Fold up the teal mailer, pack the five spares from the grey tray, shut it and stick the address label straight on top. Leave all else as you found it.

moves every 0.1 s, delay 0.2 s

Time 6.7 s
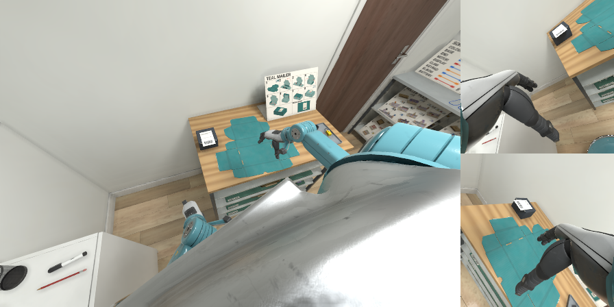C554 R546653369500600500441500581096t515488623i521606624m504606625e592595287 L469659291500600500559500419096t515512623i521394624m504394625e450612205 E464554

hold
B500497499
B500490496
B500480491
B501470487
B501462484
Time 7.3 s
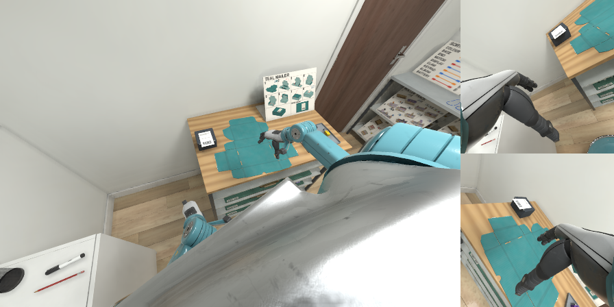C553 R546652370500600500441500581096t515488623i521606624m504606625e592595287 L469659291500600500559500419096t515512623i521394624m504394625e450612205 E464554

B501454480
B500447477
B500442475
B500438473
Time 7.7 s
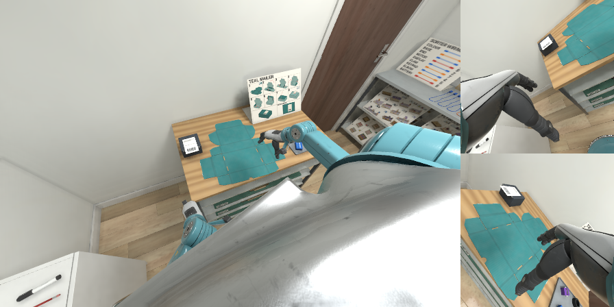C554 R546652369500600500441500581096t515488623i521606624m504606625e590595286 L469659291500600500559500419096t515512623i521394624m504394625e449612203 E464554

B501435472
B501434472
B500435472
B500437472
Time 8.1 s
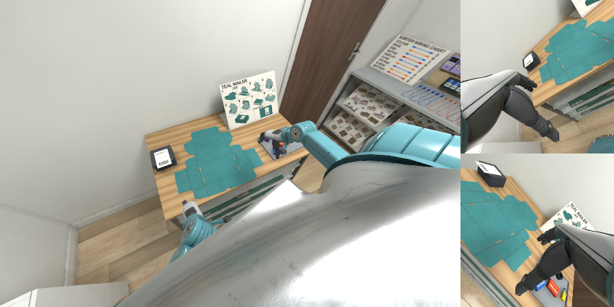C554 R546653369500600500441500581096t515488623i521606624m504606625e588595286 L469659291500600500559500419096t515512623i521394624m504394625e448612202 E464554

B500440474
B500445476
B500450478
B501457481
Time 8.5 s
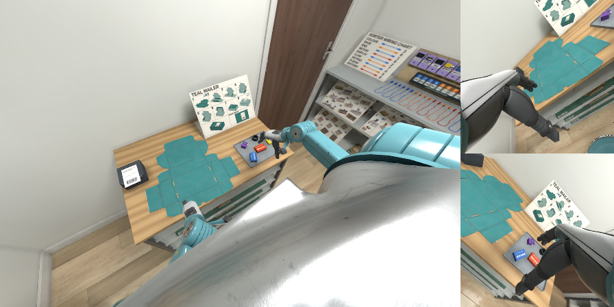C554 R545653369500600500441500581096t515488623i521606624m504606625e589595286 L469659291500600500559500420096t515512623i521394624m504394625e448612202 E464554

B501466485
B500475489
B500484493
B500493497
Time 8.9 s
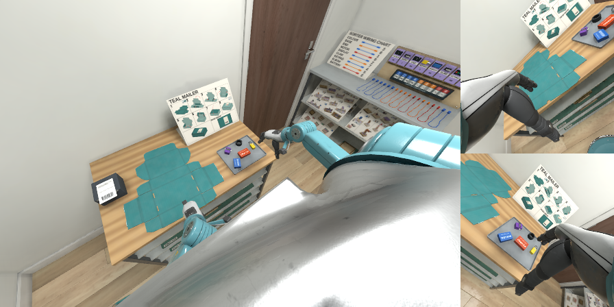C554 R545653369500600500441500581096t515488623i521606624m504606625e590595286 L469659291500600500559500420096t515512623i521394624m504394625e449612203 E464554

hold
hold
hold
hold
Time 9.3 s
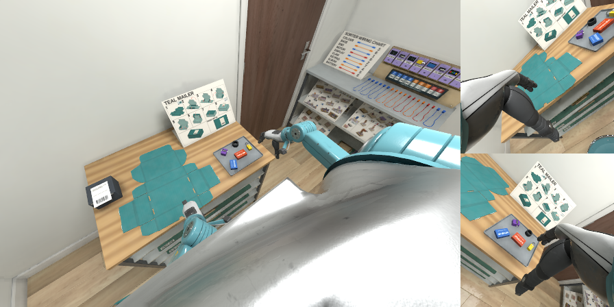C554 R546653369500600500441500581096t515488623i521606624m504606625e592595287 L469659291500600500559500420096t515512623i521394624m504394625e450612205 E464554

hold
hold
hold
E501500
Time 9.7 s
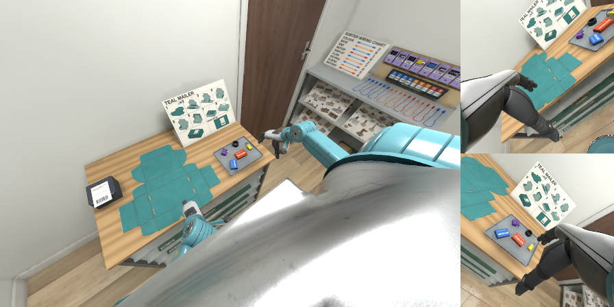C554 R545653369500600500441500581096t515488623i521606624m504606625e592595287 L469659291500600500559500419096t515512623i521394624m504394625e450612205 E464554

E516504
E545510
E578518
E601523
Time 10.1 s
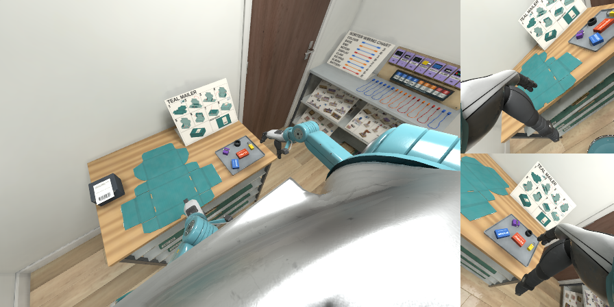C554 R551652368500600500444500583096t515488623i521606624m504606625e594595284 L471659292500600500556500417096t515512623i521394624m504394625e449611207 E466554

E608525
E595522
E564515
hold
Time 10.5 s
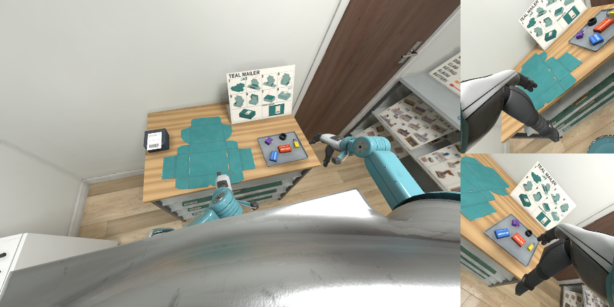C560 R603651336500600500483500599096t515488623i521606624m504606625e607593242 L499657300500600500517500401096t515512623i521394624m504394625e444610232 E490560

hold
hold
hold
hold
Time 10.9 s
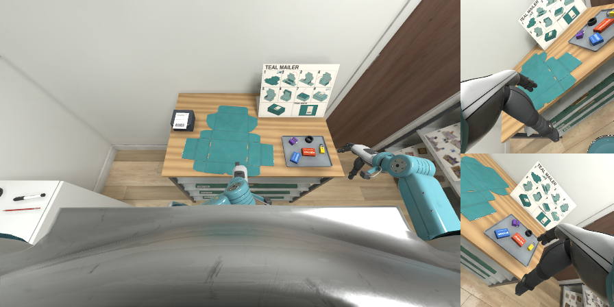C562 R618650319500600500499500600096t515488623i521606624m504606625e607592225 L510656300500600500501500400096t515512623i521394624m504394625e445609242 E500562

hold
R484492511498504506500 L486493515500504503500
R469484521496507512500 L472485530500509507500
R462480526495509514500 L466482537499511508500
R462480527495509515500 L466482537499511508500
R464480526495509515500 L467482535500510508500
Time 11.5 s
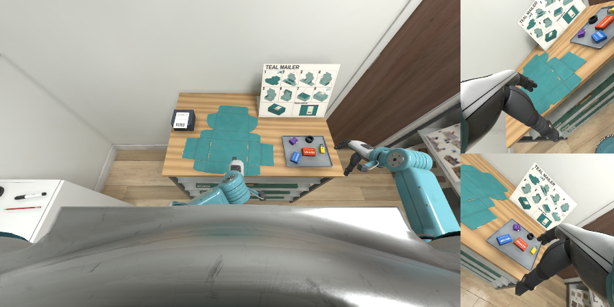C562 R611647323491600497504503600096t515488623i521606624m504606625e606594230 L504653307495600500494500400096t515512623i521394624m504394625e440609246 E500562

R464481525495509515500 L468482535500510508500e476489530
R464481525495509514500 L467482535500510508500
R464481526495509514500 L467482536500511508500
R465481526495509514500 L467482536499511508500
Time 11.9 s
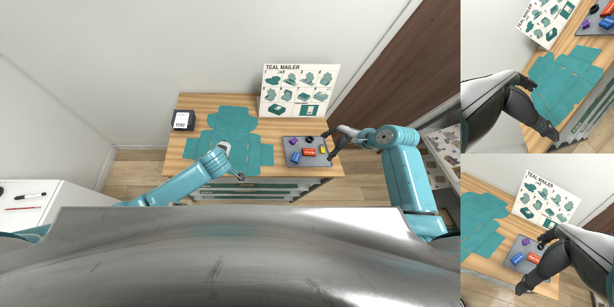C562 R595638334469595492516513598096t515488623i521606624m504606625e601597243 L489646322483599501479498402096t515512623i521394624m504394625e430605258 E500562

R466481526495508515500 L468482536499510508500
R466481526496508515500 L468481536500510508500
R466481526496509514500 L468482536500510508500
R465481525495509514500 L468482536500510508500
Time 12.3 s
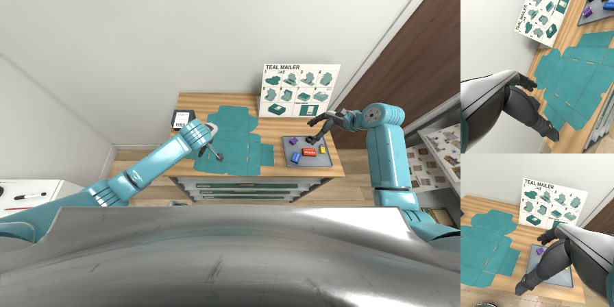C562 R578629345449585490525526593096t515488623i521606624m504606625e594599256 L474638337472596504464493407096t515512623i521394624m504394625e421599269 E500562

R465481526495509515500 L468481536500510508500
R467481526495509515500 L469481536500510508500
R467482526495509514500 L469482536499510508500
R467482525496509514500 L469482536499510508500
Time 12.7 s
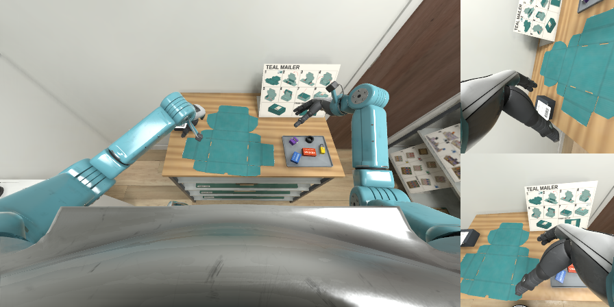C562 R563621356430571493530538587096t515488623i521606624m504606625e585598268 L460629353461592509451488414096t515512623i521394624m504394625e415590279 E500562

R469483523496508513500e486492519 L469481536500511507500
R481489515497505508500e496494511 L469481536500511507500
Re500498503 L472482534500509507500
L484488521501506505500
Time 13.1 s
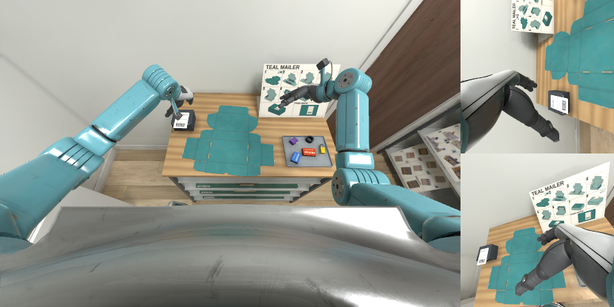C562 R548612367416555498531551580096t515488623i521606624m504606625e577595278 L446621369452587515440480422096t515512623i521394624m504394625e411580287 E500562

L495496507
L499500500
hold
hold
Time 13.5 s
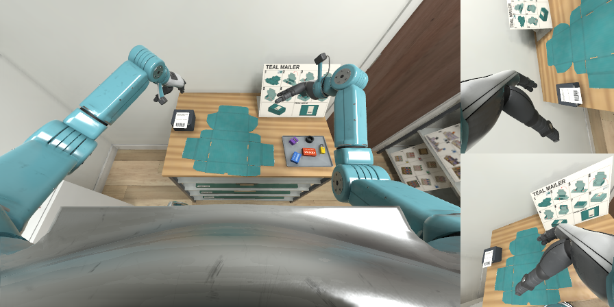C562 R546611369415553499532553579096t515488623i521606624m504606625e577594279 L438616379448583520435476428096t515512623i521394624m504394625e410574292 E500562

hold
R500501500 L500501500
R500504500e500504499 L500504500e500503500
R500509500e500509499 L500509500e501509500
R500514500e501515499 L500514500e501515500
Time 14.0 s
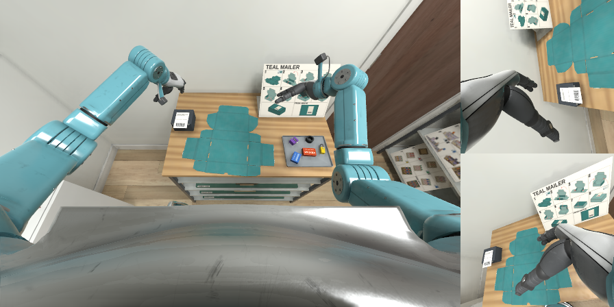C562 R546611369415553499532553579096t515488623i521606624m504606625e577594279 L438616379448583520435476428096t515512623i521394624m504394625e410574292 E500562

R500517500e501519499 L500518500e501520500
R500521500e500522499 L500521500e501523500
R500525500e500523499 L500524500e502525500
R500527501e500523499 L500527500e502525500
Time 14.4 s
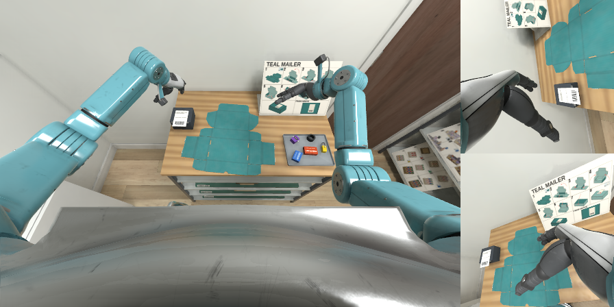C562 R546612368415553499532552579096t515488623i521606624m504606625e577594279 L438617378448583520435476428096t515512623i521394624m504394625e411575291 E500562

R500524501e500523499 L500524500e501524500
R500522500e500523499 L500522500499500500500e501523500
R500521500500501500500e501523499 L500522500e501523501
R500521500e501523500 L500522500e500523500
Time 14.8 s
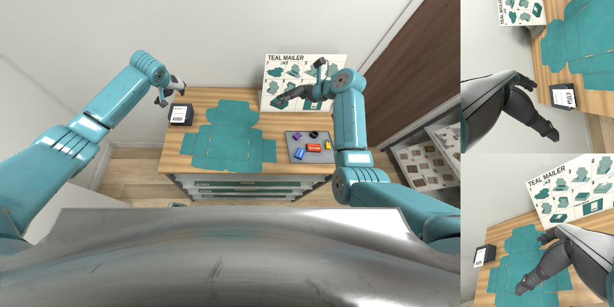C562 R546613368415553499531553579096t515488623i521606624m504606625e577595278 L438618377448583520435476428096t515512623i521394624m504394625e411576290 E500562

R500522500e500523500 L500522500e499523500
R500521500e500522500 L500520500e499523500
R500521500e501522500 L500521500e499523500
R500520500e501522501 L500521500e499523500
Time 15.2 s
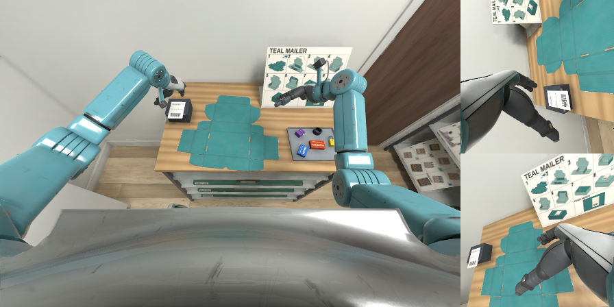C562 R546613367415553499532553579096t515488623i521606624m504606625e577595277 L438618376448583519435476428096t515512623i521394624m504394625e411577290 E500562

R500522500e500522501 L500522500e499523500
R500521500e501522501 L500521500e499523501
R500521500e501523501 L500521500e499523501
R500522500e501523501 L500521500e499524501
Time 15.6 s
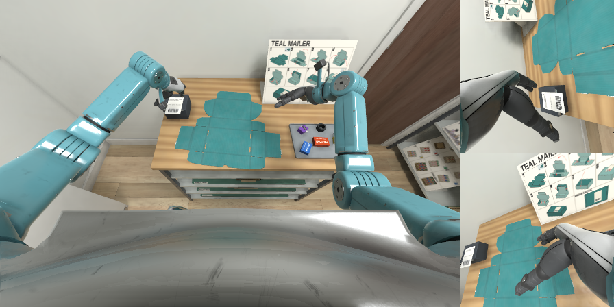C562 R546613365415553499532553579096t515488623i521606624m504606625e577596276 L438618375448583519435476428096t515512623i521394624m504394625e411578289 E500562

R500522500e501523501 L500522500e499524501
R500522500e501523501 L500522500e499524501
R500521500e501523501 L500521500e499524501
R500520500e501523501 L500520500e499523501
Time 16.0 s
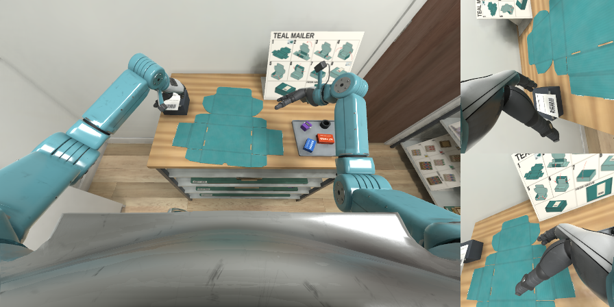C562 R546613364415553499532553579096t515488623i521606624m504606625e578596274 L438619373448583519435476428096t515512623i521394624m504394625e411579287 E500562

R500521500e501523501 L499520500e498523501
R501521500e501523501 L500520500e498523501
R500521500e501523501 L500521500e499524502
R500520500e501523501 L500521501e499524502
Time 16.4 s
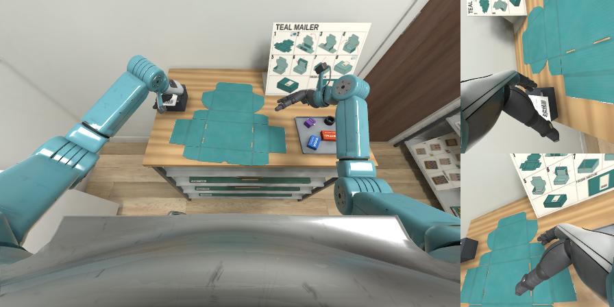C562 R546613362415553499532553579096t515488623i521606624m504606625e578597272 L438618371448583519435476428096t515512623i521394624m504394625e410580286 E500562

R500520500e501523501 L500520500e499524502
R500518500e502522501 L500517500e498523502
R500513500e503521502 L500514500e497521503
R500508500e502515502 L501509500e498515502
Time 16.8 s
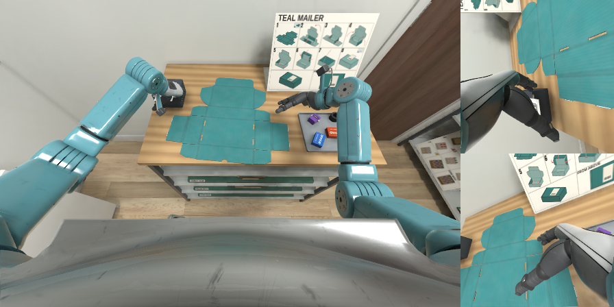C562 R546613359415553499532553579096t515488623i521606624m504606625e579598270 L438618369448583519435476428096t515512623i521394624m504394625e410581284 E500562

R500504500 L500504500e500508500
Le500502499
hold
hold
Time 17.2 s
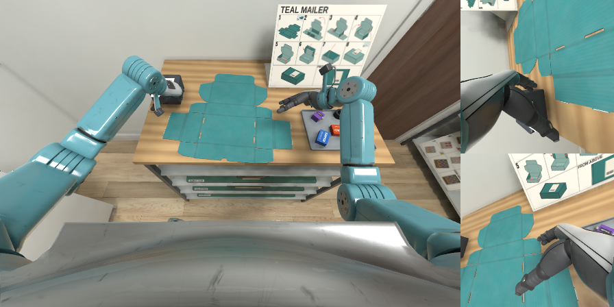C562 R546610357415553499532552579096t515488623i521606624m504606625e579598269 L438616367448583519435476428096t515512623i521394624m504394625e409581282 E500562

R499504500 L500504500
R499521498 L501520499501500500500
R500538497 L501537497
R500536497 L500536497
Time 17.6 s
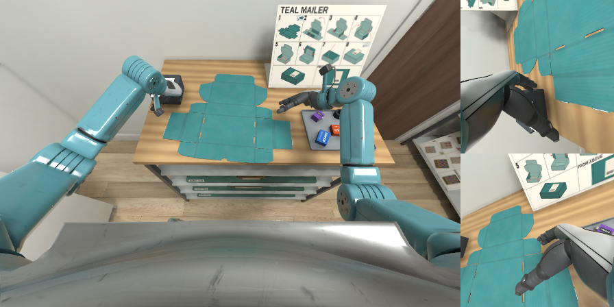C562 R546611357415553499532552579096t515488623i521606624m504606625e579598269 L438616367448583519435476428096t515512623i521394624m504394625e409581282 E500562

R500524498 L500523498
R500511499501500500500 L500511499
L500505499
hold
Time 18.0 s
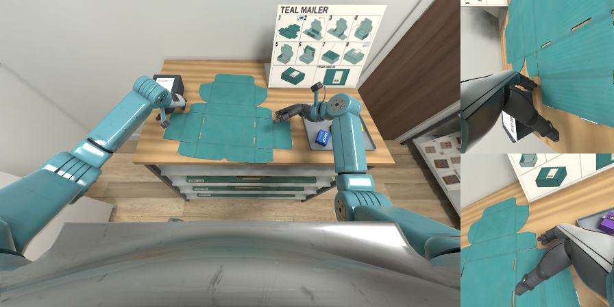C562 R546624356415553499532552579096t515488623i521606624m505605625e578601265 L438629366448583520435476428096t515512623i521394624m504394625e410586279 E500562

Rm498502500
R499503497m498503500 L499502497
R497503487498498500500m497503500 L497502483499498501500i502499500
R495503476498497500500m497503500 L495502467499497501500
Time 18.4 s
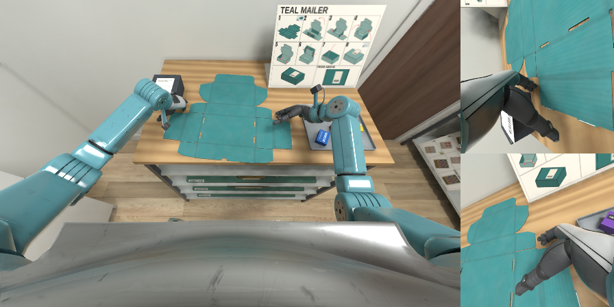C562 R547625356415553500532551580096t515488623i521606624m506604625e578601264 L438630366449583521434477428096t515512623i520395624m504394625e410586279 E500562

R494503469498497500500m496502500 L494502458499497501500
R495503467498497501500m495501500 L493502457499497500500i503502501
R495504468498496501500 L493502457499497500500
R494504468498496500500m494500500 L494502457499496501500
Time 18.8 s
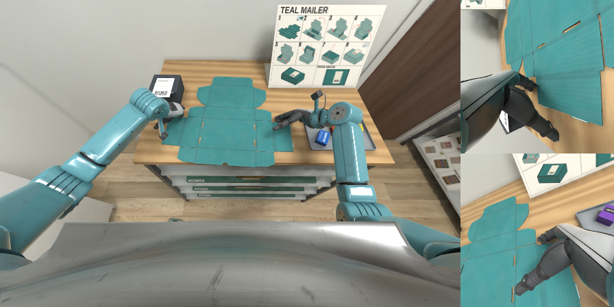C562 R545624348415553498530551581096t515488623i521606624m506607625e579603258 L437630354448583519437477426096t515512623i520393624m504394625e405589271 E500562

R494504468497496500500 L494502457498496501500i502502501
R495502472497497501500m494500500 L495500460498497501500
R497493491497498502500 L504489476501500502500
R500484513497499505500m494500501 L515479491504504502500i502502501
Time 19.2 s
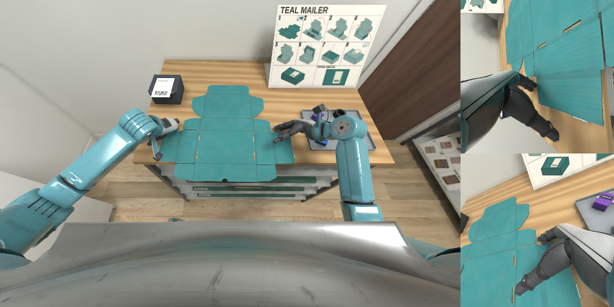C562 R543624335415553494526550582096t515488623i521606624m506607625e580606247 L435630336447583517440478423096t515512623i521393624m504394625e397590258 E500562

R503486529496500509500m499499501 L529484493508508503500i499500500
R504496534496501512500m503499500 L540497487512510503500
R504502534497501514500m504499500 L544504482514512503500
R504503535497501515500 L544506480514512503500
